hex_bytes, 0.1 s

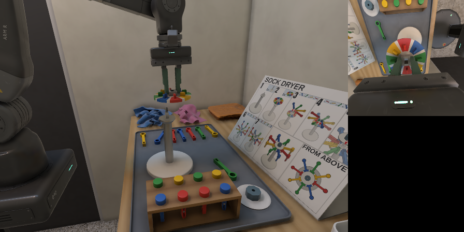R -10 127 554, 1 100 1, -98 1 -19, 23. Base. Camera 396, -1 36 93, 100 4 0

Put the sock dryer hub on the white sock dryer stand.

82184C8317FD7FC812FF6800800800
